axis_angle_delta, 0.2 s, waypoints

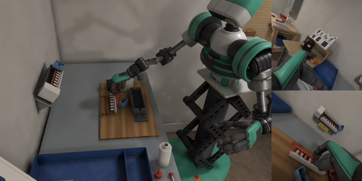R 592 -134 101, 20 -4 -98, 96 -21 20, 3, tips 16 38 124, 25 55 125, 7 56 125, -10 41 58, -22 41 53. L 377 454 295, 76 -57 -32, -62 -77 -11, 96, tips 15 12 123, 21 -106 124, 4 -106 125, -13 -107 122, -28 -104 102. Base. Camera 878 880 866, -30 -76 -58, -94 34 5

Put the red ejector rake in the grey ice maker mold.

right position: -5.7 1.1 0.1; rotation: -0.85 -0.52 0.04 0.8; gripper: 0.0; thumb: 0.3 2.6 -1.2; index: -0.4 -1.3 -0.6; middle: -0.2 -1.3 -0.7; ring: 0.0 0.1 -0.1; little: 0.0 0.0 -0.1
left position: 0.0 0.0 0.0
base: 0.0 0.0 0.0
